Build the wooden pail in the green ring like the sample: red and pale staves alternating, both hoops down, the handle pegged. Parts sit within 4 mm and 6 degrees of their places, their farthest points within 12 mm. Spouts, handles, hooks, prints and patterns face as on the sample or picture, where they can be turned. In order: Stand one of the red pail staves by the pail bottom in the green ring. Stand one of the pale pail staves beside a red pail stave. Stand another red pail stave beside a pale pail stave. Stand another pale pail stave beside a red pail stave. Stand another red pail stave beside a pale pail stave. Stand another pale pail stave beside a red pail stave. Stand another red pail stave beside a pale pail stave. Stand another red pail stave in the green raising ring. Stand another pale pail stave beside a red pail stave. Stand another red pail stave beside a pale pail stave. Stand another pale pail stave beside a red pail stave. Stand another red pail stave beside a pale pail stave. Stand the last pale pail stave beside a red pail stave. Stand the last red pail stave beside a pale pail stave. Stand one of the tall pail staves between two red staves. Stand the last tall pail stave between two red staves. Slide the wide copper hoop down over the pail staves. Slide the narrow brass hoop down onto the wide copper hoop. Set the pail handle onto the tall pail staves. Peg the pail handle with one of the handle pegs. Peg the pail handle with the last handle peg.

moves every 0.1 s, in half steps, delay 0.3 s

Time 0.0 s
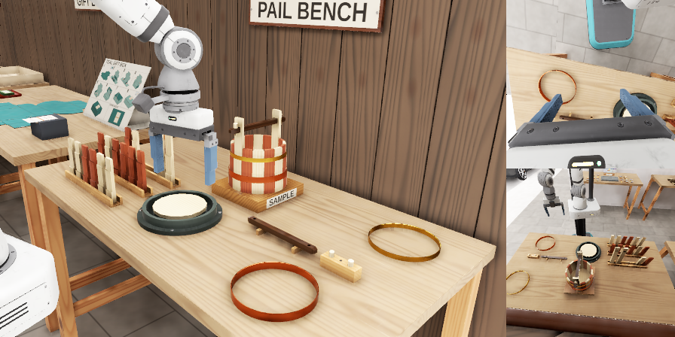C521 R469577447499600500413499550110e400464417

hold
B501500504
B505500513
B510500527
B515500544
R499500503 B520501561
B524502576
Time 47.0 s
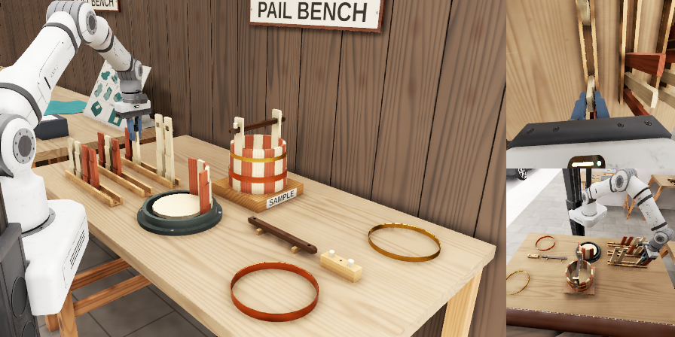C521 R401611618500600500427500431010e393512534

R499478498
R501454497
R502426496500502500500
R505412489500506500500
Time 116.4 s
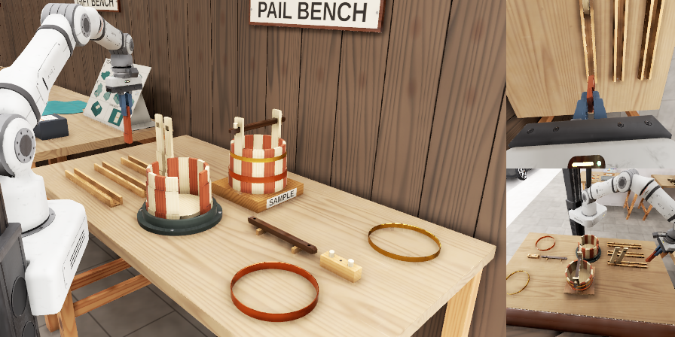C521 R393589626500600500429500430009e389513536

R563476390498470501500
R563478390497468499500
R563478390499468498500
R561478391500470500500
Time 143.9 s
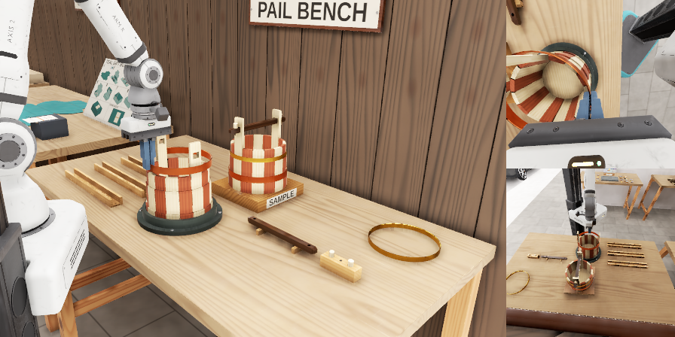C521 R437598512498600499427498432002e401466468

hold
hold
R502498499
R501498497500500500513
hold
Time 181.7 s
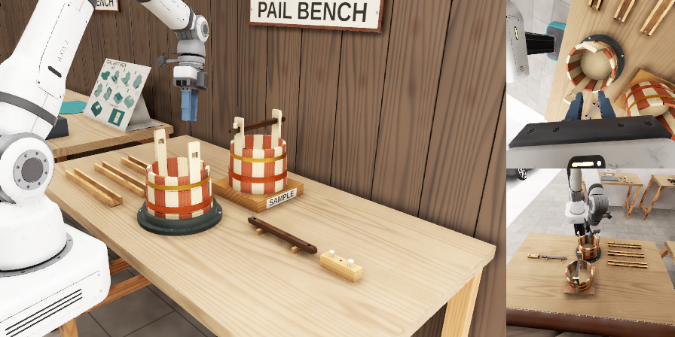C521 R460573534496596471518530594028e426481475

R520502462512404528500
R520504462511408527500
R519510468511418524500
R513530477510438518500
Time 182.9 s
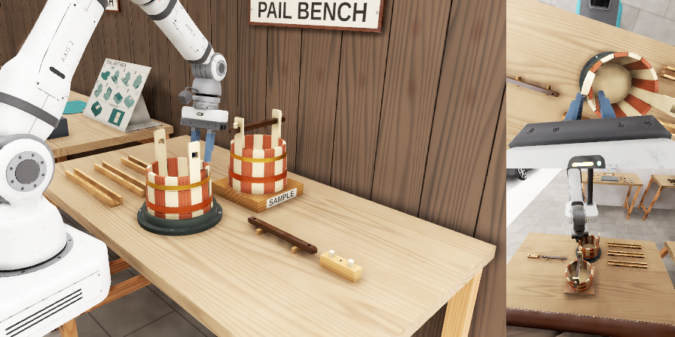C521 R468596520490597479409499541028e434480470

hold
R500502500
R502512499498500497500
R501526497497500495500
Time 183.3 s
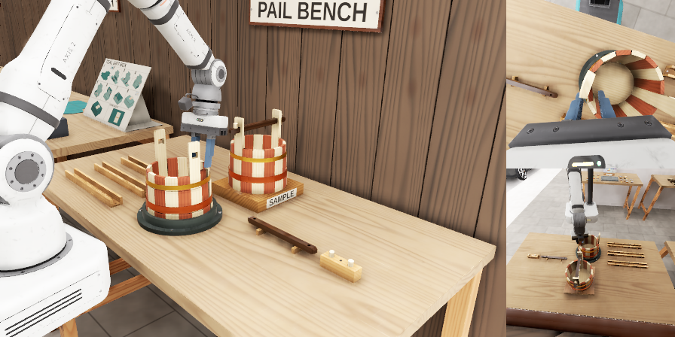C521 R468598520490597480409500541028e435482471

R502532499498498494500
R502530499498498494500
R501518497
R500508500499500498500
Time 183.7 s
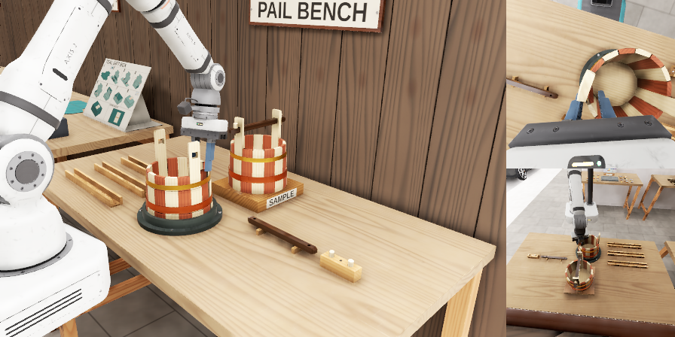C521 R469602519493597478409502541028e435483473

R500500500
R500498500500500500472
hold
hold
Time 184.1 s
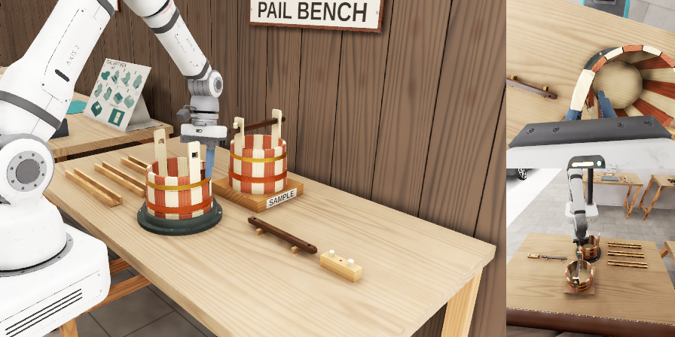C521 R469605519495597477409505541028e436484475

hold
hold
hold
hold
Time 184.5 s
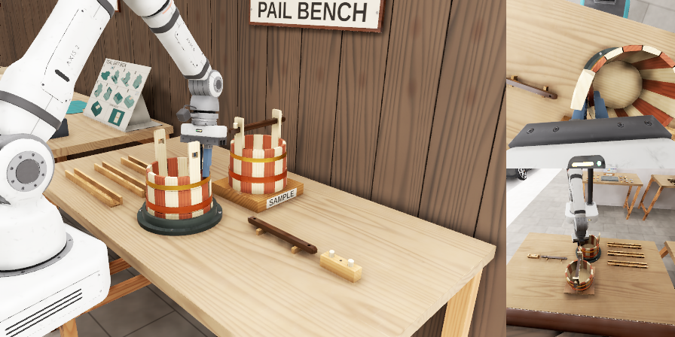C521 R469605519495597477409505541010e436484475

R496500501498500497500
R494500502497500492500
R499502498500500500500
R504502495503500508500
R507504493505500511500
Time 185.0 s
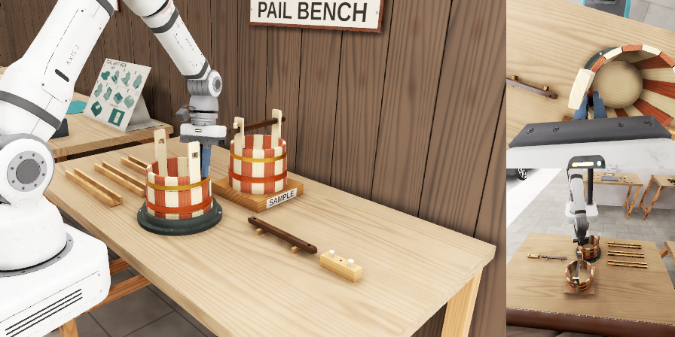C521 R469605519497597477409507541009e436484475

R507504493504500509500
hold
R501504497499500503500
hold
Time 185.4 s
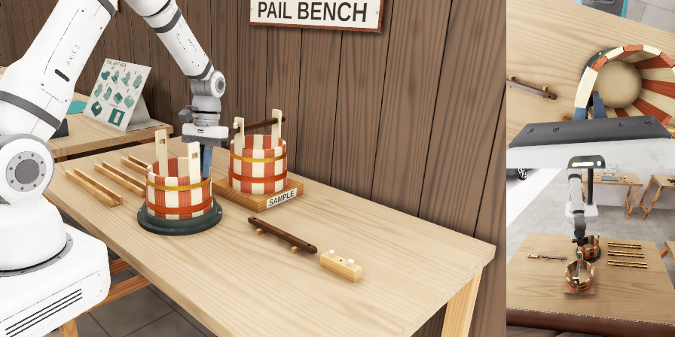C521 R469605519492598480409501541009e437484474

hold
R499502498497500499500
R497502499496500498520
hold
hold
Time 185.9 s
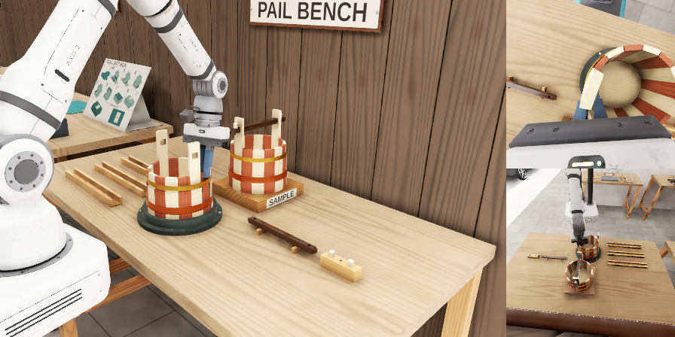C521 R470605518491598480409500541009e437484474

hold
hold
R500498500
R500496500
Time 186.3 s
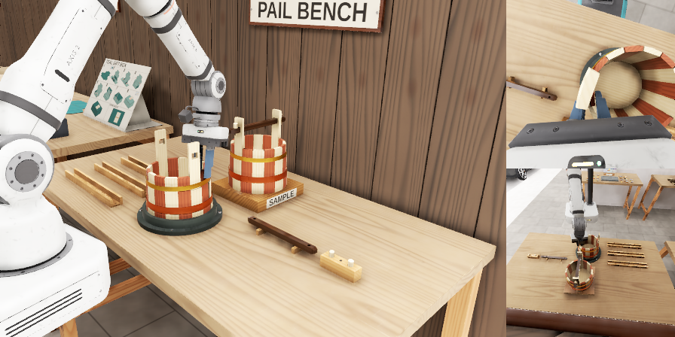C521 R469606518493597479409502541022e437484474

R500482500
R500468500
R500460500
R499462498
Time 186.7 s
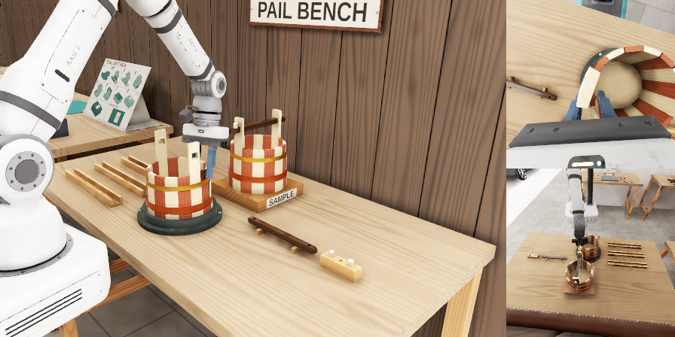C521 R469605518492597479409502541029e437484474

R499478498
R500492500
hold
R500500500
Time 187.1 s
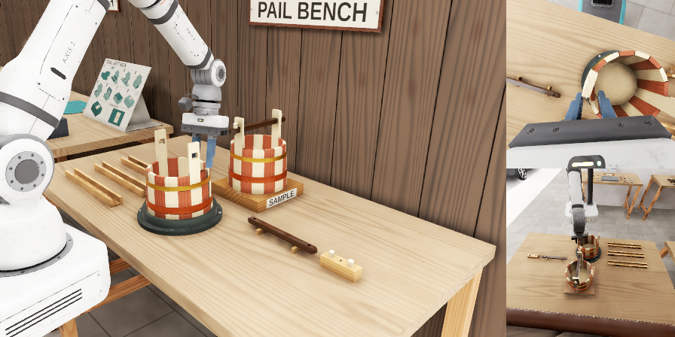C521 R469598518492597479409502541029e435481471

R499500498498500501500
R501508497491500504500
R501520497480500506500
R501528497480500506500
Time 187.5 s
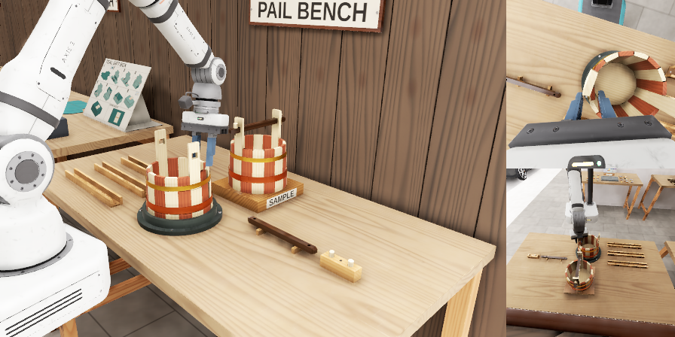C521 R469597518492597479409502541029e435481471

R499532496486500505500
R498532494494500502500
R499534498
R500532500
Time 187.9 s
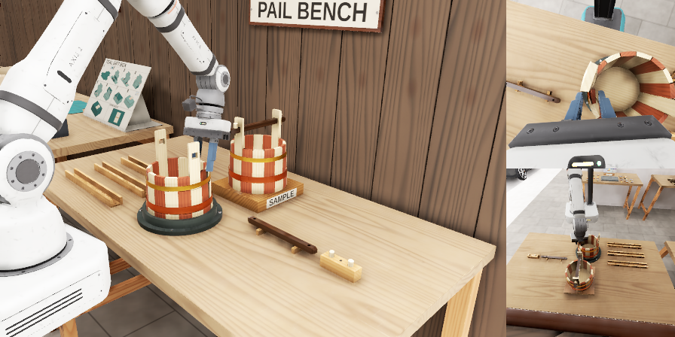C521 R469601518488594468409503541029e437486476

R499528498
R499516498
hold
hold
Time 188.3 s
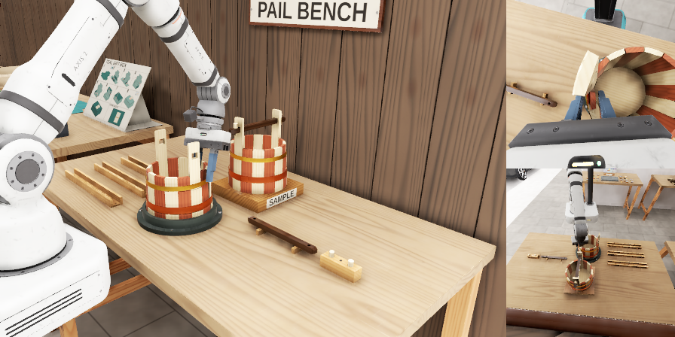C521 R469608517488593466409503541029e440490480

R499498498500500500471
hold
hold
R500500500
hold
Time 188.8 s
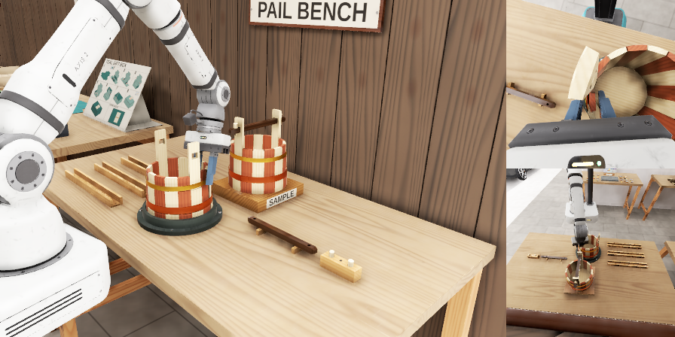C521 R469610517488593466409503541029e440490480

hold
hold
hold
hold
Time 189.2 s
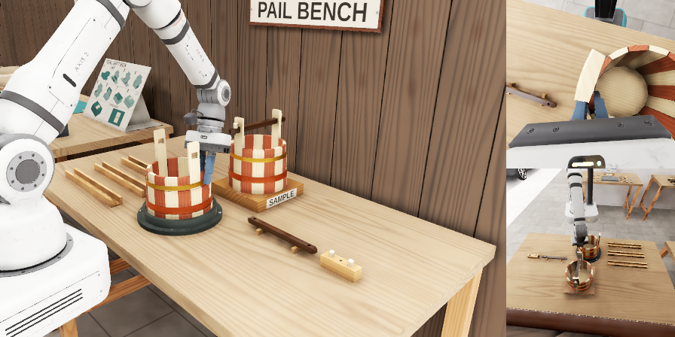C521 R470609517488593466409504541012e440490480

hold
hold
hold
hold
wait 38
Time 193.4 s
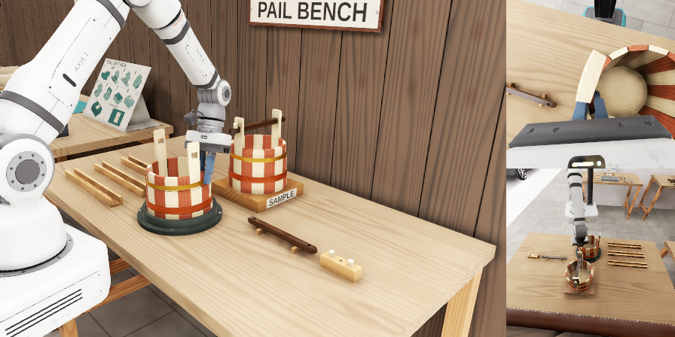C521 R470609517488593467409503541012e440490480

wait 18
R499504498501500504500
R499504498502500506516
R499504498502500506500
hold
R502502499
R500496500
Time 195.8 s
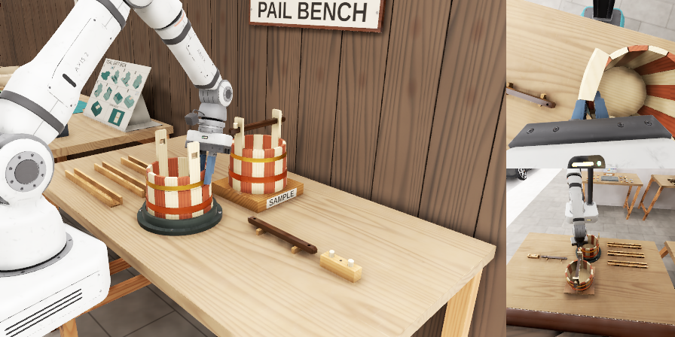C521 R469609517486594468409501542018e441490480

R502478503
R503456505
R503436505
R502422506500500500508
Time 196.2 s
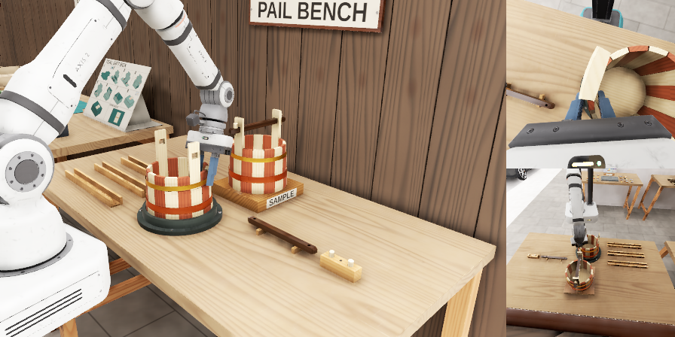C521 R469609517485593467409500541028e441491480

R501402504
R500384500
R502384496
R509402492501496502500
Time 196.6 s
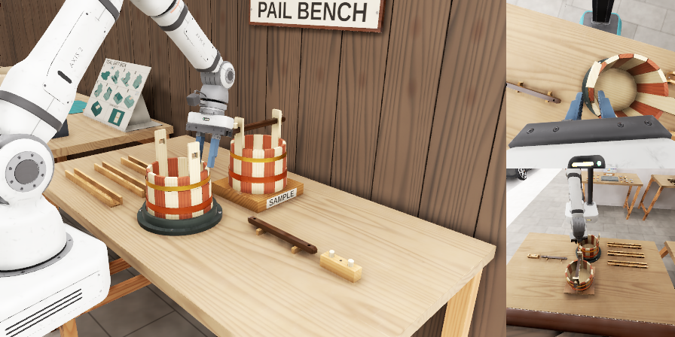C521 R470596518485593468409500541030e438486476

R525450483505488504500
R543496471508478504500
R565540456513468505500
R580566446516460506500
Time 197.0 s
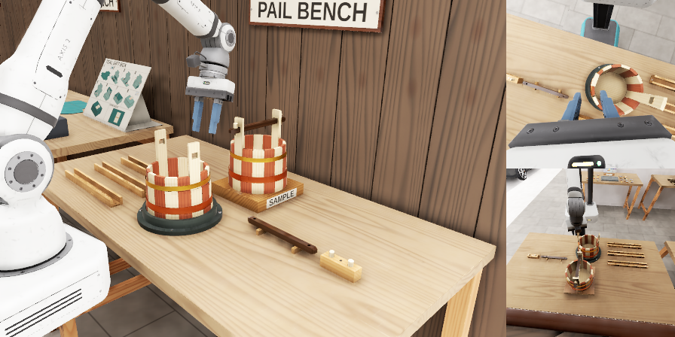C521 R472574517485594469408499539036e433479467

R588578438518456505500
R589582440518456505500
R589582440517454503500
R589582440516454502500
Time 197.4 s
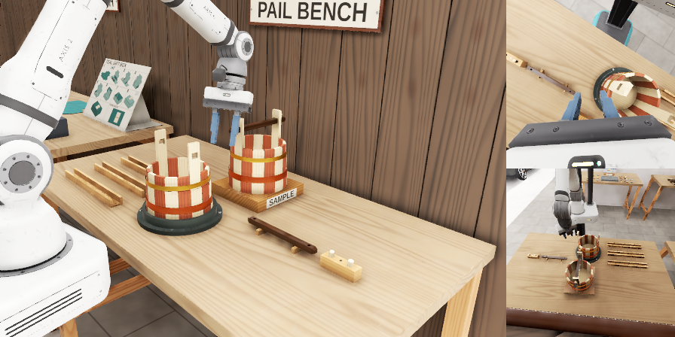C521 R485583508488596475402492516036e438479463

R589580440517454500500
R588582438516454499500
R588582438516454499500
R588582441515454497500
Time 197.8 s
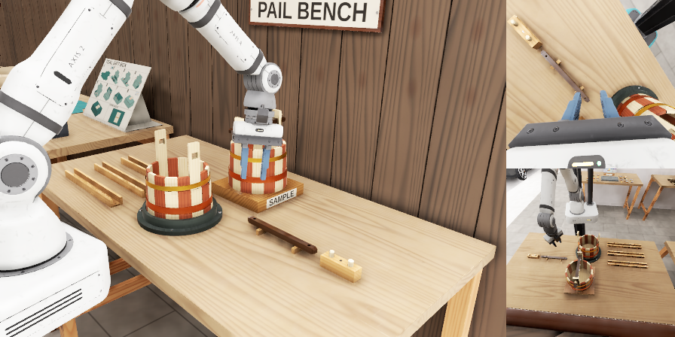C521 R504600496492598484402489482036e450483460

R588580441514454495500
R583574444513456494500
R565558456511466495500
R543538471508476497500
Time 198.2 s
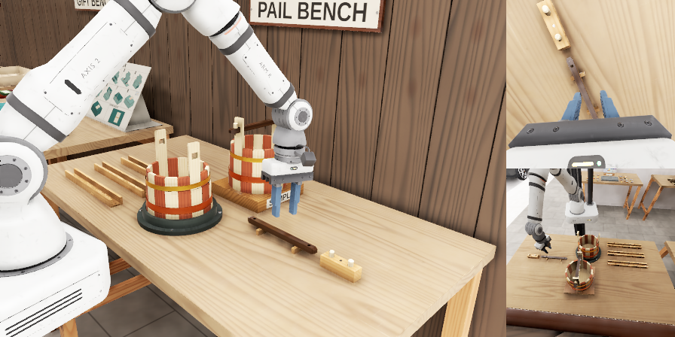C521 R522617483496600493413493451036e464492456

R523518487503488498500
hold
hold
hold
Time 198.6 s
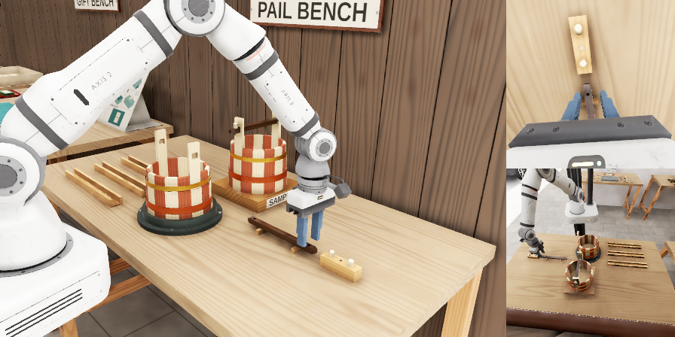C521 R534628475499600500426499432036e475501451

hold
R501512502
R501526504
R502534506500498500500
R503530505500498500464
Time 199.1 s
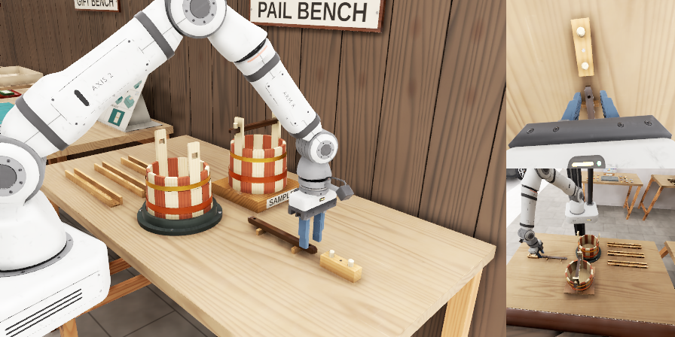C521 R535628475500600500427500432036e476501451

R501516502
R500506500
hold
hold
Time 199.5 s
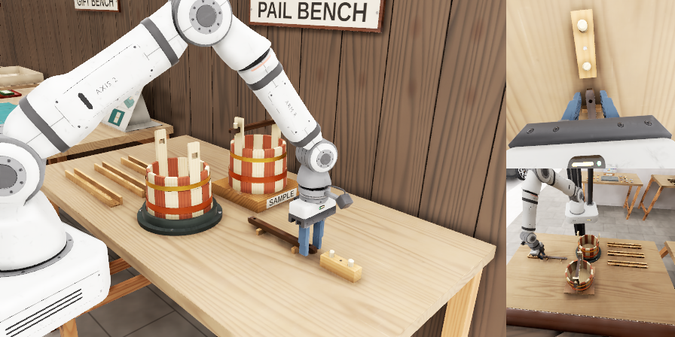C521 R535634476500600500427500431036e479505452

hold
R499496498
R499480498
R493458497
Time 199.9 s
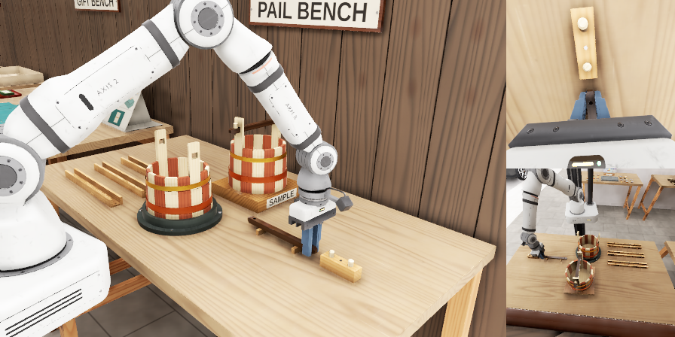C521 R535634476500600500427500431015e479506452

R474436491
R453422481500502500500
R436412476
R429404473
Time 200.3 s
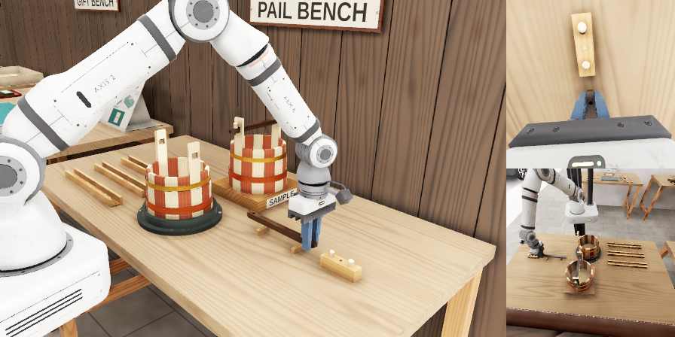C521 R534629475500600500427500432015e477503452

R426400473
R425400471501502502500
R425410478
R430422489498502501500
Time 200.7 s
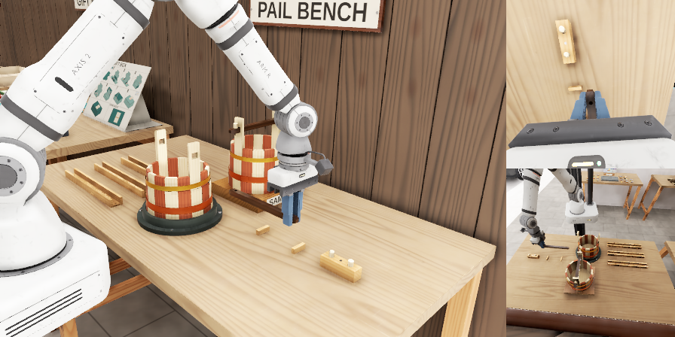C521 R523613471500600500427500432015e463487446

R442448508498502501500
R459474518
R480494516
R493498507
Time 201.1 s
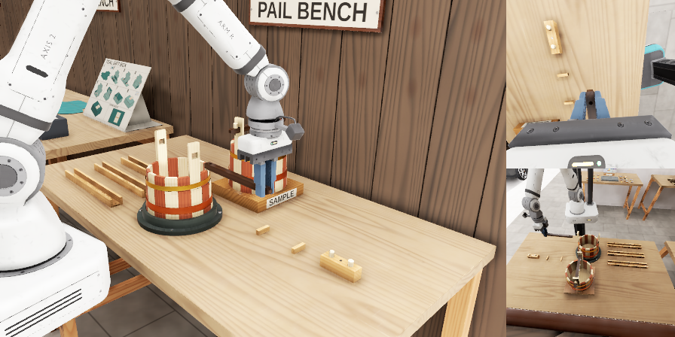C521 R507593467501600500426500433015e444473439

hold
hold
R495500511
R490500521
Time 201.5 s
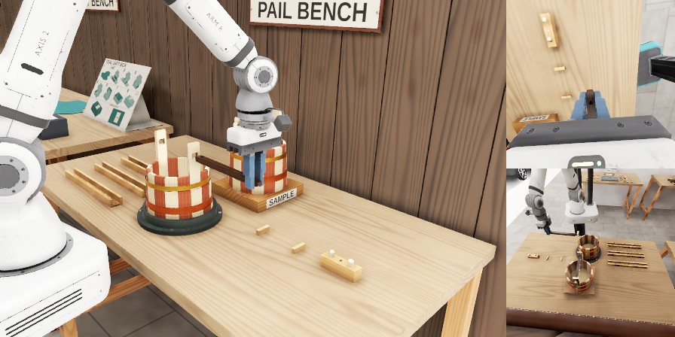C521 R502591469500600500426500433015e439471439

R485500525
R482500524
R476500526
R471498532
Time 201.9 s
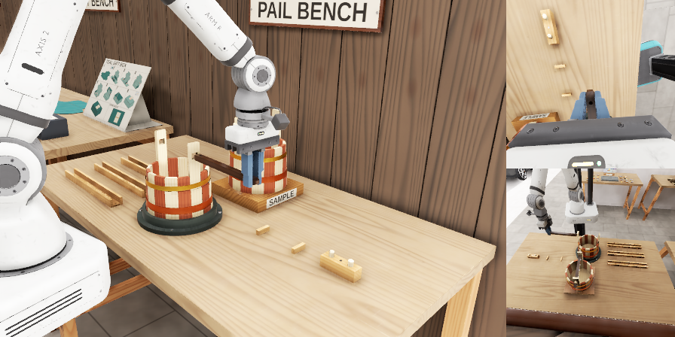C521 R501591471500600500426500433015e439471440

R463498542
R456500549
R452500554
R452498554
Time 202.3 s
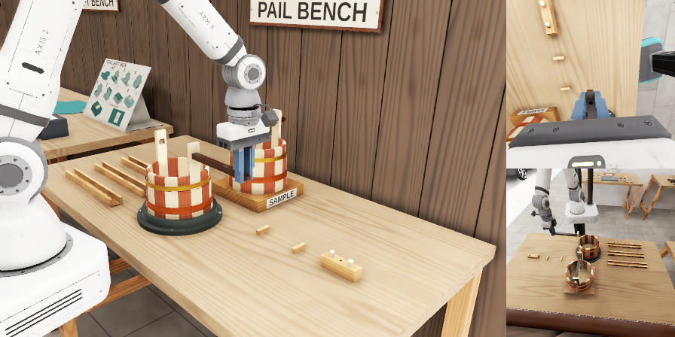C521 R496591478500600500425500433015e437471442

R452498554
R452500554
R458500548
R467500537
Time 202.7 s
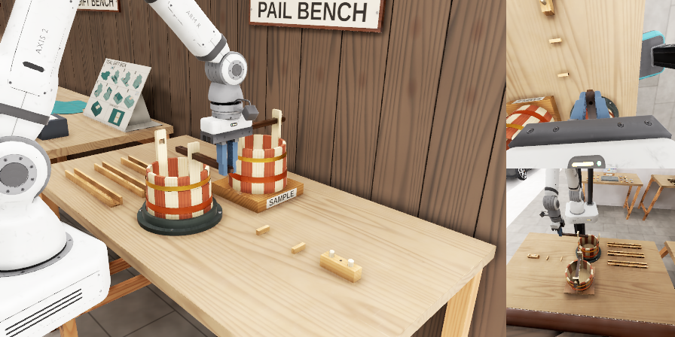C521 R486591489500600499425500433015e433470445

R483500521
hold
R498500501
hold
